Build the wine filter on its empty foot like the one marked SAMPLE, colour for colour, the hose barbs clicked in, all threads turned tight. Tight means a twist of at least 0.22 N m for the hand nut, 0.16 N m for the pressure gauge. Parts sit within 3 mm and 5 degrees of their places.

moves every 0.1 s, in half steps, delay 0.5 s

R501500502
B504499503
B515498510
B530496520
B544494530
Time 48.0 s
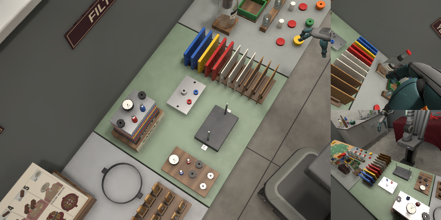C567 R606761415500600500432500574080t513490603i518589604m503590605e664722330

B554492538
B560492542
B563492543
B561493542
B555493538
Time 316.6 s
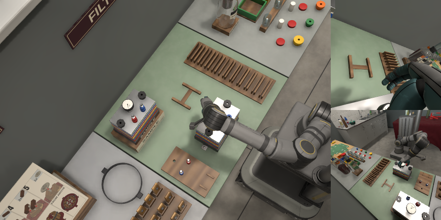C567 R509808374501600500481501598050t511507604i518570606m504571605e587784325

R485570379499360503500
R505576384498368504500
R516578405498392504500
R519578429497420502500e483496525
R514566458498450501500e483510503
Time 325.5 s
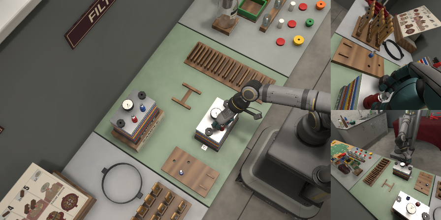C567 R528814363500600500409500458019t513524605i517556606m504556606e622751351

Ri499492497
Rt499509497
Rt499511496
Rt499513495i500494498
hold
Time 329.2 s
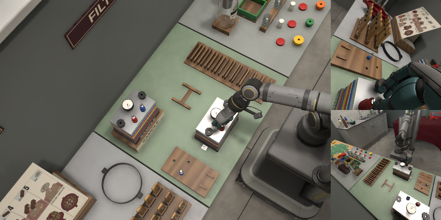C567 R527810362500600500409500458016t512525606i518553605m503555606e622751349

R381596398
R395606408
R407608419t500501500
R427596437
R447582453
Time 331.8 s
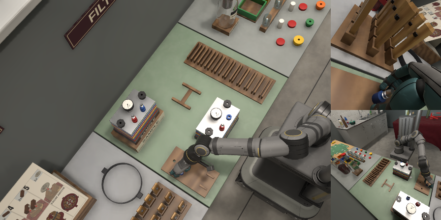C567 R485848325500600500410500456028t513519605i518559606m503560606e583781332

Rt501507500i500497501m500495500
Rt501507499i500497500m500495499
Ri500496499m500495499
Rt500506499i500494498m501496499
Rt500508499i500494499m501495499
Rt500509498i500496499m501495499
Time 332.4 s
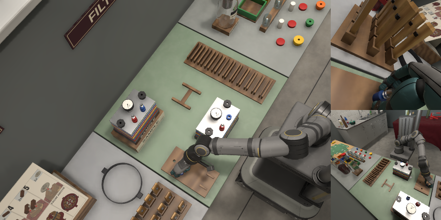C567 R485849325500600500410500456019t513525605i518556606m503557606e583781332

Rt499511497
Rt499512497m500494498
Rt498512497m500493497
hold
hold
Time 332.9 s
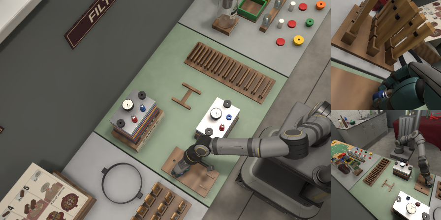C567 R485849325500600500410500456011t514529605i518554606m504552606e583781332

R500490500
R501476502
R508444509500494500500
R519414519500486500500
R535380532500474500500
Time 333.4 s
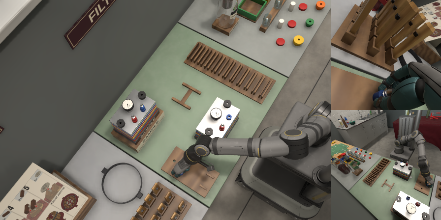C567 R485849325500600500410500456010t513530606i519554606m503552606e583781332

R551358543500464500500
R567346557500454500500
R579344569499446498500
R592354582499440498500
R603370591501434497500
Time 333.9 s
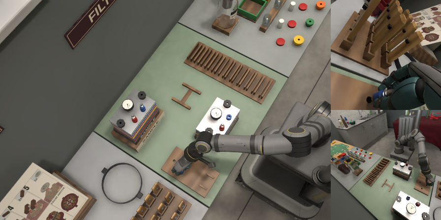C567 R487840326500600500412500452011t512530606i519554606m503552606e584778333

R615396603502428499500
R624426613502424499500e537458574
R627464623499424498500e534466569
R625498627499426498500
R610528618499438498500
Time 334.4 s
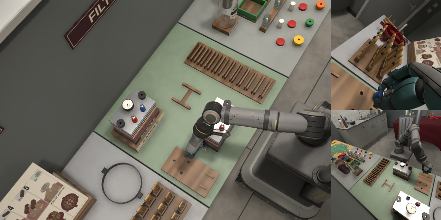C567 R501810338500600500433500426011t512530606i519554606m503552606e592764344

R592548605499452498500
R567558583501470497500
R544558562501482497500
R524548542
R512536523
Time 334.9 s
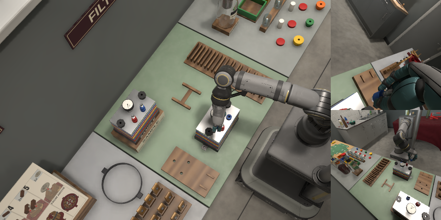C567 R524800361499600500477500403011t512530606i519554606m503552606e600755358

R506522513
hold
hold
hold
hold
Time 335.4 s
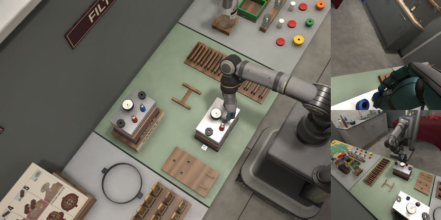C567 R535810375500600500495500400011t512530606i519554606m503552606e600754362

R498504504
R496512505
R496516505
R498518504
R499514503
R499512503
R501508502
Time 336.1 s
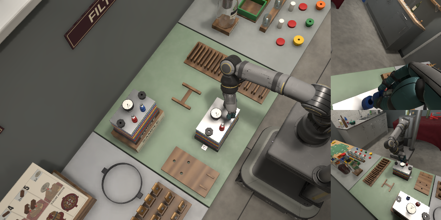C567 R536813376500600500495500400011t512530606i519554606m503552606e599755361

hold
hold
hold
R498502501t498502499i500497499m500495498
R498506501t499501500i500499500m500498500
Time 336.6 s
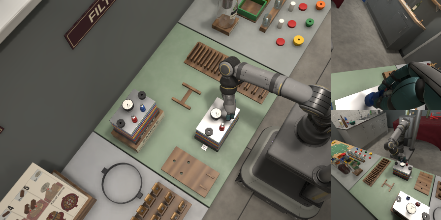C567 R535816376500600500495500400010t512530606i519554606m503552606e598755361

Rt500499500i500501500m500501500
R501502502i500502500m500502500
R503494501t501499500i500502500m500503500
R505486497t500498500i500502500m500503500
R504482495t500494500i500505500m500505500
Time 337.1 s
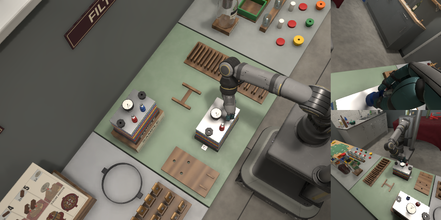C567 R535816376500600500495500400011t512530606i519554606m503552606e598755361

R502482496t500493499i499503500m500503499
R500488500t500496499i499500500m500500499
R501494502498500501500i499497499
Ri500496499
R501498502
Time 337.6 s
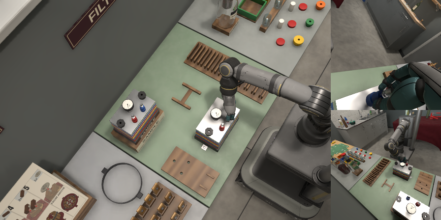C567 R535816376500600500495500400016t512528606i519557606m503555606e598755361

Ri500499500
hold
Rt501510500i500495501m500495501
hold
Rt501511499i500495500m500494500
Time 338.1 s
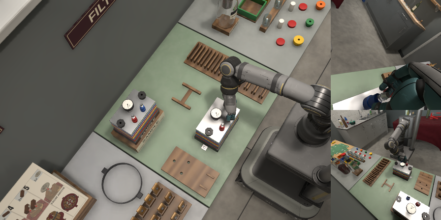C567 R536814375500600500495500400022t512522605i518557605m503556605e599755361

Rt501506499i500494499m500494499
Rt501506498
Rt501508498i500495500m501495499
Rt500510496i499495499m501494498
Rt500511496i499495499m501492497
Rt500512496i499492498m501491496
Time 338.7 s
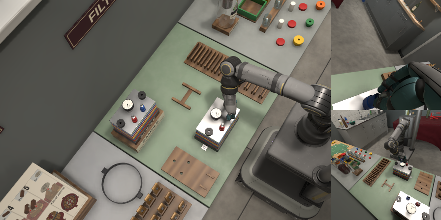C567 R536814375500600500495500400008t513531605i518551606m503552606e599755361

Rt499514495i499491497m501491496
Rt499515494i499490496m500491495
hold
hold
hold
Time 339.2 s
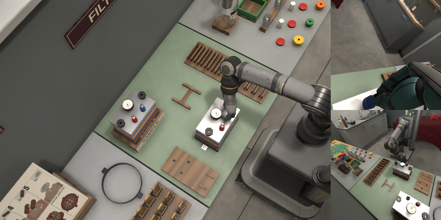C567 R536814375500600500495500400003t514533604i518549606m504548606e599755361

R499508503
R499514503
R499520503e499500503
R498524501t497503499i501500500m501501501
R498528501t497505499m501503503
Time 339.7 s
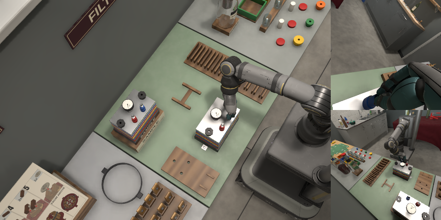C567 R536814375500600500495500400001t513533605i517547606m503546605e599755361

R499530503m502503503
Rm502502502
Rt497506498m501502502
R500514504m500501502
R502504503
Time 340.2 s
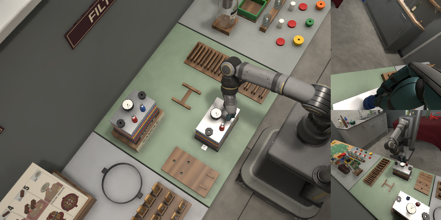C567 R536815375499600499495499400003t513531605i518547606m503546604e599755362

R501494502
R501488502
R501488502m499500502
hold
Rt499505499m498499501
Rt500505499m499498500
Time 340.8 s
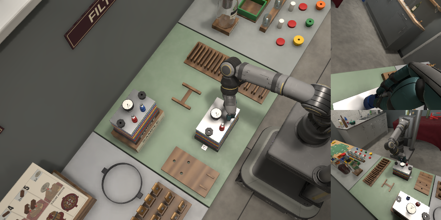C567 R536815375499600499495499400004t513530605i519548606m504546603e599755362

Rm500498499
Rm501498498
Rt500502499i500499500m501499499
R500500500t500500499i500501500m500500501
R500502500t500499500m499501501
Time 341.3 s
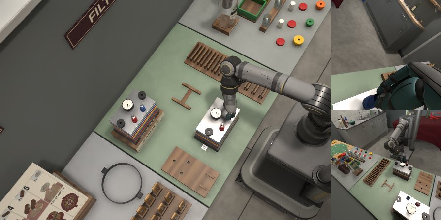C567 R536814376500600500495500400004t511531605i519548606m502547606e600755362

Rt500499500i500502500m499502500
R501492502t500498500i500503500m499503500
R501476502t500497500i500504500m500504500
R504452502t501493500i500508500m500509500
R511430502t501489499i499512499m501512499
R523410502t501486499i499515499m501515499
R536394501t501484499i499517499m501516499
R543394501t501484500i500515500m501515500
R543400501i500509500
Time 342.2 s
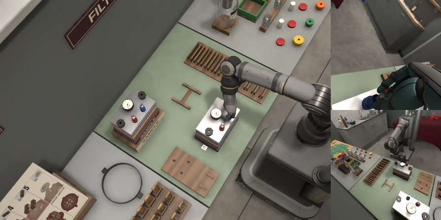C567 R536813375500600500495500400010t511528605i519551606m502550606e600754362

R534424502
hold
hold
hold
R501498502
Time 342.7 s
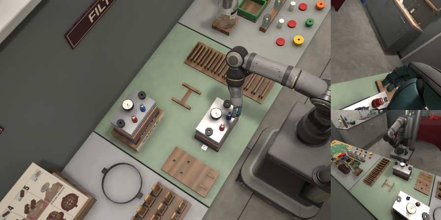C567 R540796375500600500495500400049t512509604i518572605m503570605e607751365

hold
hold
hold
hold
hold
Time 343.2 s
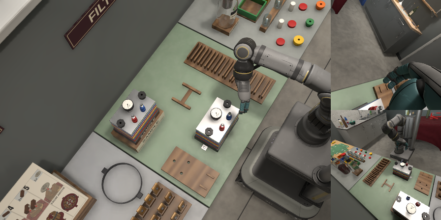C567 R545786375500600500495500400060t513503605i518576605m503575606e612750367

hold
hold
hold
hold
hold
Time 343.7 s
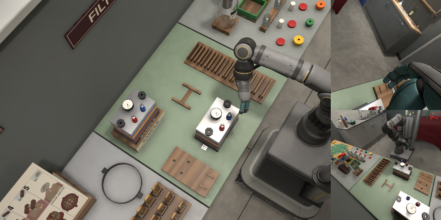C567 R545786375500600500495500400060t513502605i518576605m503575606e612750367

hold
hold
hold
hold
hold
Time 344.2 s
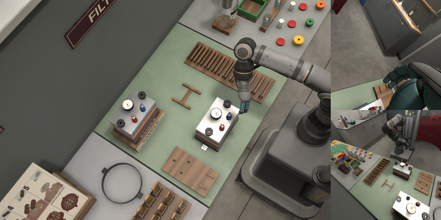C567 R545786375500600500495500400060t513502605i518576605m503575606e612750367

done
